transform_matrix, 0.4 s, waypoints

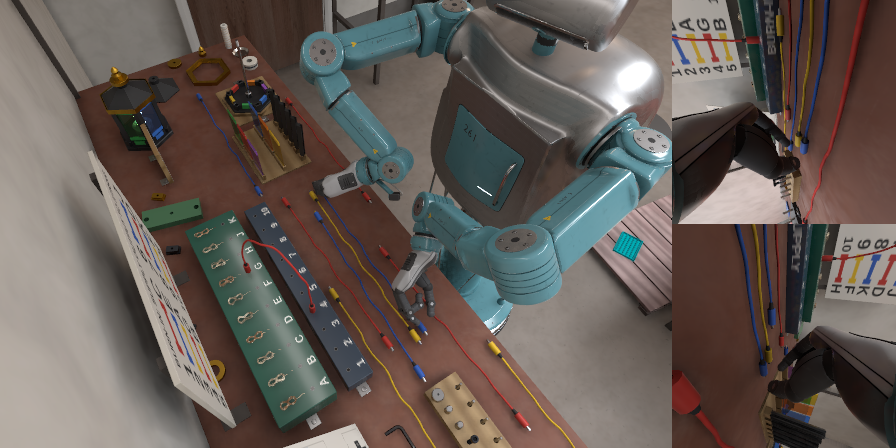R 426 -218 40, 2 -77 -64, 100 1 3, 9, tips 15 30 124, 16 65 126, 6 43 74. L 433 200 38, 3 77 -63, -100 1 -2, 10, tips 15 -29 124, 16 -65 125, 6 -43 74. Base. Camera 753 401 890, -28 -48 -83, -85 52 -2
right matrix: 0.015 1.000 0.024 0.426 0.643 0.009 -0.766 -0.218 -0.766 0.027 -0.642 0.040; gripper: 0.009; thumb: 0.015 0.030 0.124; index: 0.016 0.065 0.126; middle: 0.006 0.043 0.074
left matrix: 0.011 -1.000 0.025 0.433 -0.635 0.013 0.773 0.200 -0.773 -0.024 -0.634 0.038; gripper: 0.010; thumb: 0.015 -0.029 0.124; index: 0.016 -0.065 0.125; middle: 0.006 -0.043 0.074
base: 0.000 0.000 0.000

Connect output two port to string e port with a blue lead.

right matrix: 0.020 1.000 0.017 0.427 0.643 0.000 -0.766 -0.217 -0.766 0.027 -0.643 0.011; thumb: 0.016 0.030 0.124; index: 0.016 0.065 0.125
left matrix: 0.008 -0.999 0.034 0.430 -0.645 0.021 0.764 0.200 -0.764 -0.028 -0.645 0.011; index: 0.015 -0.065 0.125; middle: 0.006 -0.043 0.073
